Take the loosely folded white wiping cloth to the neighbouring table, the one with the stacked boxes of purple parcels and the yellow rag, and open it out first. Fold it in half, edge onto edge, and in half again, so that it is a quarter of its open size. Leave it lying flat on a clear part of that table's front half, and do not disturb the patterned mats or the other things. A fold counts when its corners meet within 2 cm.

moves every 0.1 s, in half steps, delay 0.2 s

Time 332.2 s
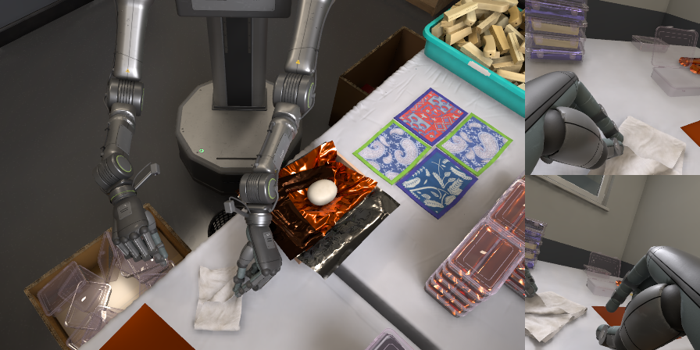C556 R442754357547570447510436424008t518537648i519574649m507552588r488548578l475546571e401753486 L489763341449570450434506575000t516449648i521438650m508447575r488450567l474450561e525730470

hold
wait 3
L503498501
hold
hold
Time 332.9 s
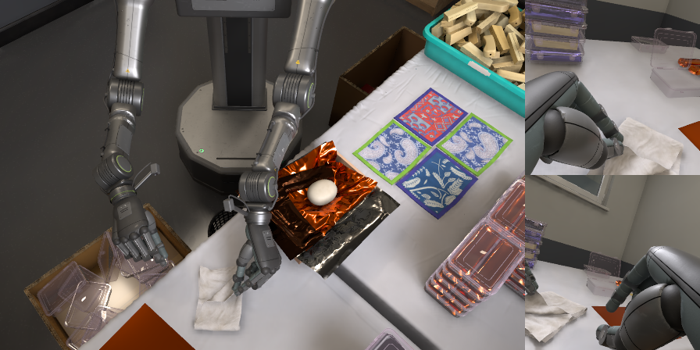C556 R442754357547570447510436424008t518537648i519574649m507552588r488548578l475546571e401753486 L488762341449570450434506575000t516449648i521438650m508446575r488449567l474450561e525730471

L501496504
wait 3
L493488511500502500500
L485478518499504498500
L476470523497508497500
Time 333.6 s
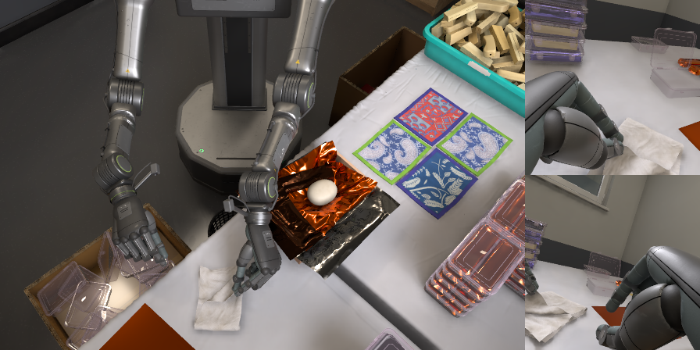C556 R442754357547570447510436424008t518537648i519574649m507552588r488548578l475546571e401753486 L488762341449570450434506575000t516449648i521438650m508446575r488449567l474450561e525730471

L471470527497510497500
L466476530497512497500
L462484532497512499500
L458492533497512499500
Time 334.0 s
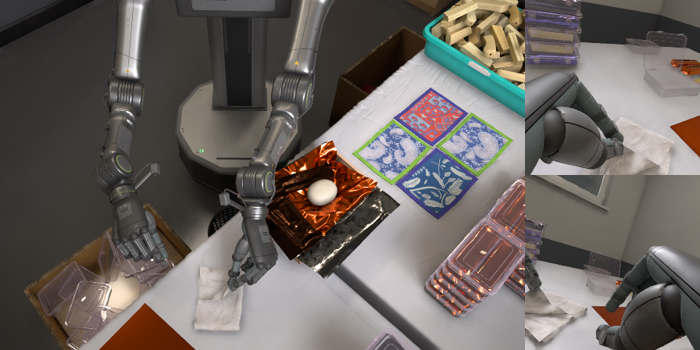C556 R442754357547570447510436424008t518537648i519574649m507552588r488548578l475546571e401753486 L485758343448570451437508577000t516449648i521438650m508446575r488449567l474450561e524732472

L459500535499514498500
L459510535499514498500
L462516532499514498500
L467522528499512498500
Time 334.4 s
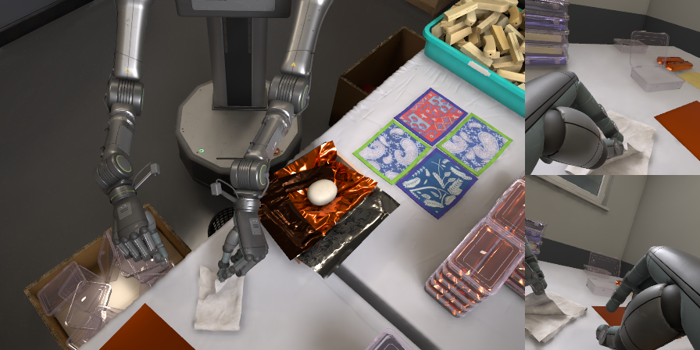C556 R442754357547570447510436424008t518537648i519574649m507552588r488548578l475546571e401753486 L478757348446570454442509581000t516449648i521438650m508446575r488449567l474450561e522736475

L472524524499510498500
L475524521499510498500
L479524518499510498500
L487518513
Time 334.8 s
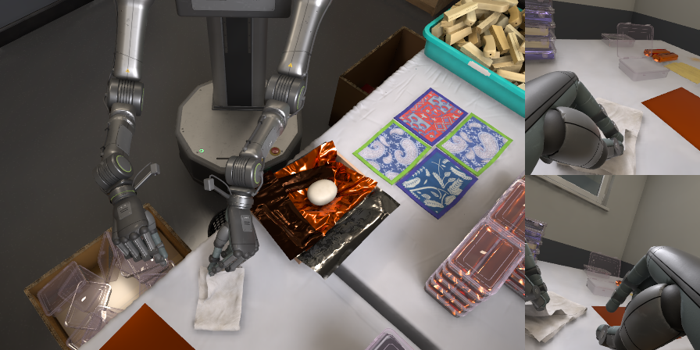C556 R442754357547570447510436424008t518537648i519574649m507552588r488548578l475546571e401753486 L472761353444571457448510585000t516449648i521438650m508446575r488449567l474450561e519740478

L494510508
hold
hold
hold
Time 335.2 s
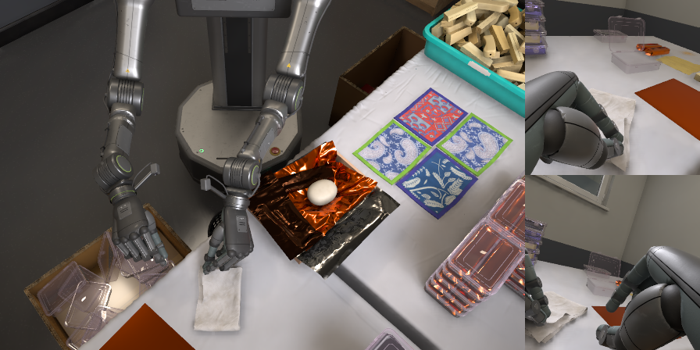C556 R442754357547570447510436424008t518537648i519574649m507552588r488548578l475546571e402753486 L469764355443572460452511587000t516449648i521438650m508446575r488449567l474450561e519741480

L499500504501502502500
L498502507
L497506509503504503500
L497508509
L498504507503504501500
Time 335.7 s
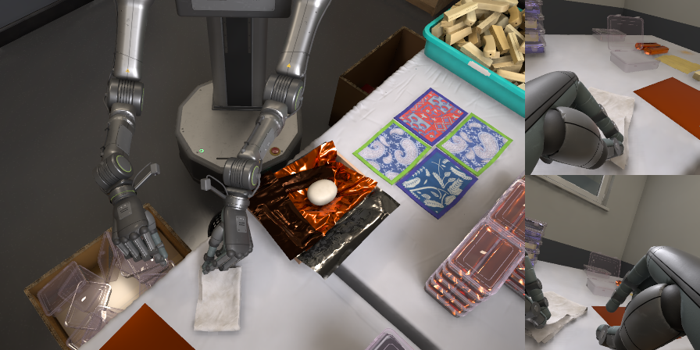C556 R442754357547570447510436424008t518537648i519574649m507552588r488548578l475546571e401753486 L469765355442571460453510588000t516449648i521438650m508446575r488449567l474450561e519741480

L499502504
hold
hold
Lt503486495
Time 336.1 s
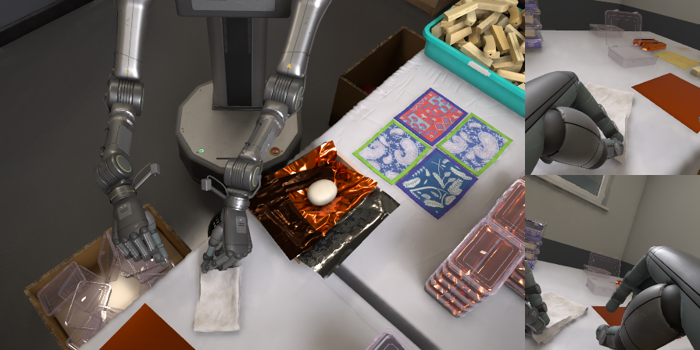C556 R442754357547570447510436424008t518537648i519574649m507552588r488548578l475546571e401753486 L468766356441572463454509589000t516449648i521438650m508446575r488449567l474450561e519742480

Lt503493497i501508497m500501503r500501502l501501502
Lt502507499i498494499m500501507r500501504l501501504
Lt502517500i498484500m500503510r500502509l501504507
Lt502518501i497482500m500502509r500502506l501502508
Lt500512500i498487500m500502505r500501503
Lt500504500i499496500m500500503r500500502
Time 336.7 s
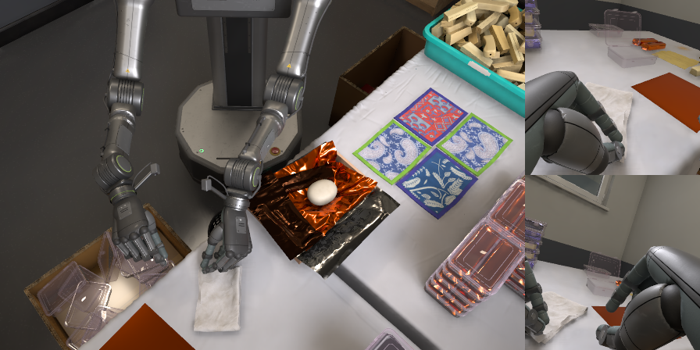C556 R442754357547570447510436424008t518537648i519574649m507552588r488548578l475546571e402753486 L468766356441572463455509589000t517455647i520433649m508448581r488451571l474452565e519742480

Lm500499502r500500502l500500502
Lr500500502l500500501
L501496504r500500502
L500496506r500500502
hold
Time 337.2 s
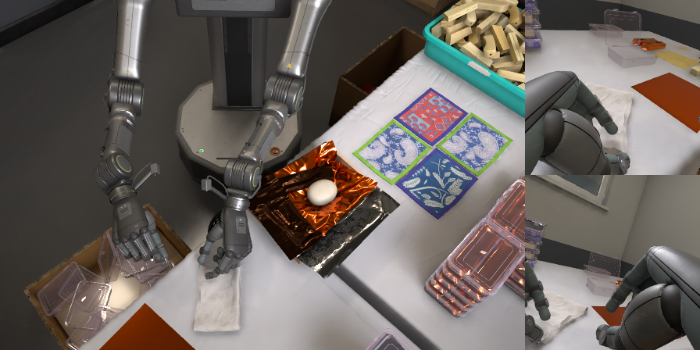C556 R442754357547570447510436424008t518537648i519574649m507552588r488548578l475546571e402753486 L468766356441572463455509589014t518467648i518421649m508449588r488452577l474453571e519742480

L499496509
L499494509
L499494509
L498494507
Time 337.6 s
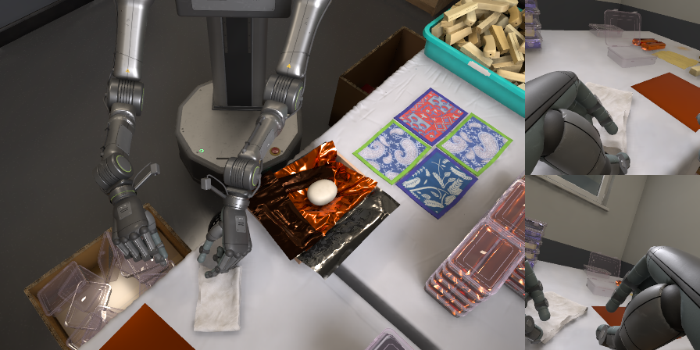C556 R442754357547570447510436424008t518537648i519574649m507552588r488548578l475546571e402753486 L468766357441572463455509589014t518467648i518421649m508449588r488452578l475453571e519742481

L500496506
hold
hold
hold
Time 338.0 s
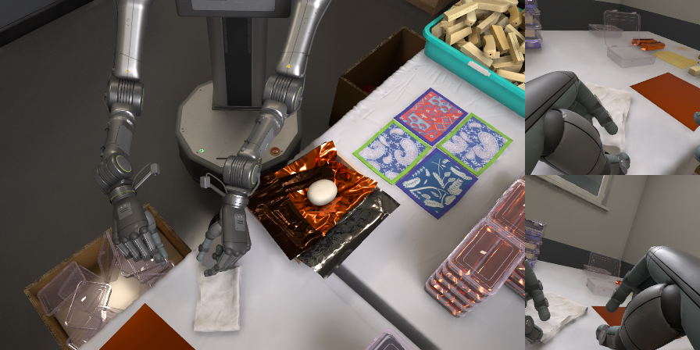C556 R442754357547570447510436424008t518537648i519574649m507552588r488548578l475546571e402753486 L467765358441572463455509589014t518467648i518421649m508449588r488452578l475453571e518743481

L506478506501500502500
L511458509499500504500
L526444514499498504500
L538440519501496504500
L555440526501494502500
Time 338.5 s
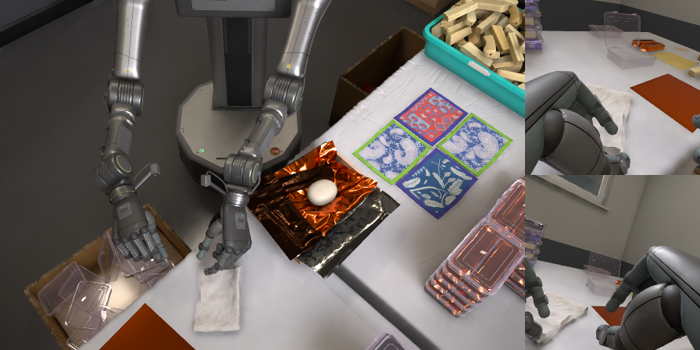C556 R442754357547570447510436424008t518537648i519574649m507552588r488548578l475546571e402753486 L468763358440571463454508589014t518467648i518421649m508449588r488452578l475453571e519743482

L567440528500492500500
L576442531497490499500
L580440532497490499500
L582438529495490497500
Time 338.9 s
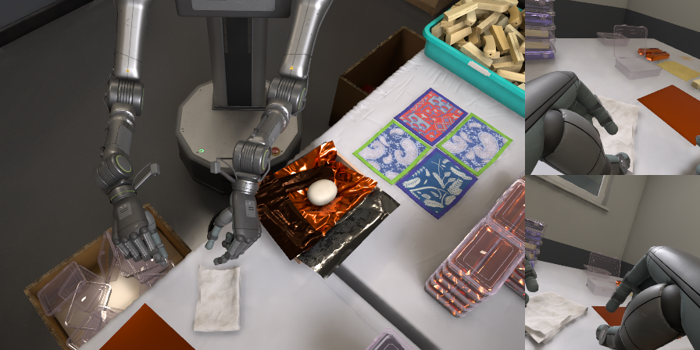C556 R442754357547570447510436424008t518537648i519574649m507552588r488548578l475546571e401753486 L475754361441570461452507587014t518467648i518421649m508449588r488452578l475453571e522747483

L579442526494490496500
L557456519
hold
L513490506500498500500
